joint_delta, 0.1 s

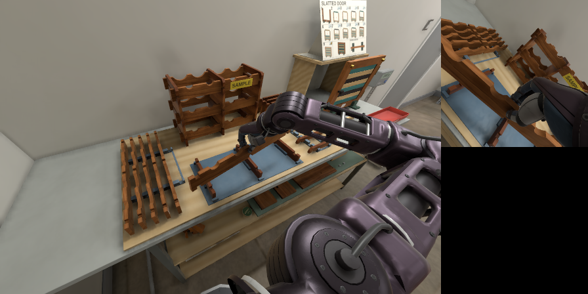R joints 93 108 -80 136 76 -71 35, 335 -372 1004, -1 -5 -100, 100 -8 -1, 6, tips 11 30 104, 19 49 105, 5 49 106, -8 36 47, -18 35 43. Torso joints 622. Base. Head -42 42. Camera 112 -59 1350, 56 -49 -67, -66 -75 0

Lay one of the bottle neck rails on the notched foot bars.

R475533468470446533522494t503522490i499489496m500488493r500500500l500500500 B500500500
